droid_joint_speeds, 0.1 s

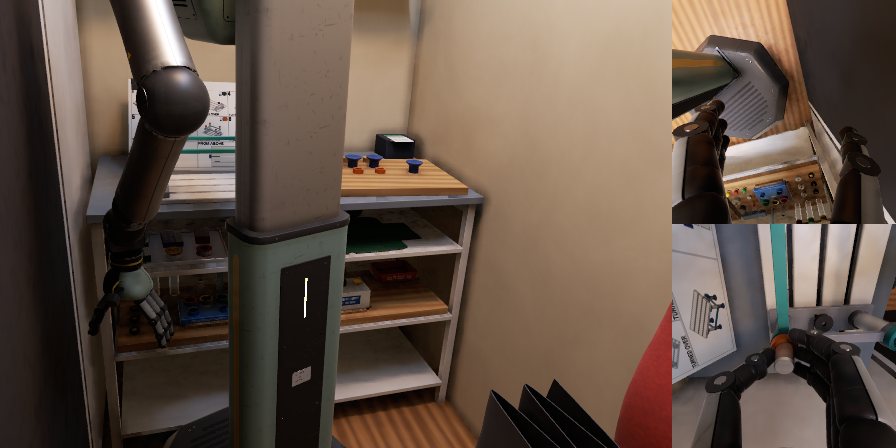R joints 85 1 -114 53 -67 10 -15, 613 -36 971, 0 0 -100, -94 34 0, 19, tips 0 -18 144, 23 14 146, 0 18 146, -23 15 146. L joints -48 1 0 95 0 -47 -131, 74 251 671, 0 2 -100, 66 75 2, 126, tips 0 76 145, 23 -74 147, 0 -74 147, -23 -74 147. Torso joints 910. Base. Camera -929 575 1301, 71 -61 -35, -63 -78 6

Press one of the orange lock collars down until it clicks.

[-0.07, -0.06, -0.04, -0.14, 0.05, 0.03, -0.06, 0.97, 0.000, 0.000, 0.000, 0.000, 0.000, 0.000, 0.000, 0.000, 0.000, 0.000, 0.000, 0.000, 0.00, 0.00, 0.00, 0.00, 0.00, -0.01, 0.00, 0.00, 0.000, 0.000, 0.000, 0.000, 0.000, 0.000, 0.000, 0.000, 0.000, 0.000, 0.000, 0.000, -0.001, 0.000, 0.000, 0.00]
